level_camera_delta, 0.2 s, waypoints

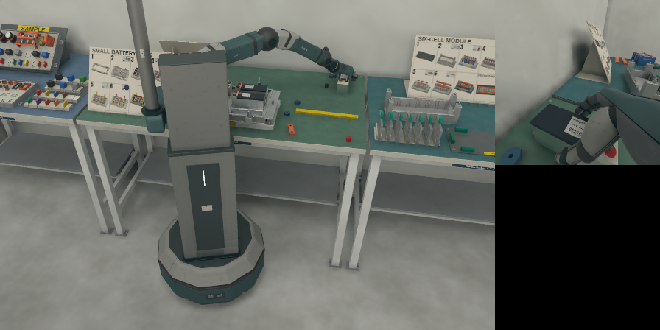R 484 1051 2024, 10 80 59, 99 0 -16, 71, tips 15 4 125, 21 90 126, 4 90 126. Base. Camera 1947, -1 63 78, 100 1 0

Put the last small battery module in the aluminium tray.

R500501500500500500501i500500500m500500500
